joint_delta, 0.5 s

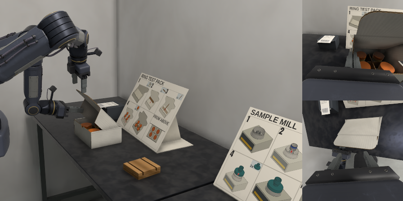R joints 22 48 63 99 127 -60 -128, 479 -24 267, 12 35 -93, 12 -93 -34, 70. L joints -43 82 -32 122 26 -78 17, 523 92 119, 97 -3 -22, -4 -100 -3, 2. Torso joints 572. Base. Camera -20 -1374 587, 52 81 -26, 84 -54 2

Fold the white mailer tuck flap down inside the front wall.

R327494355470347462662500 L500500500499500502499498 B500500500
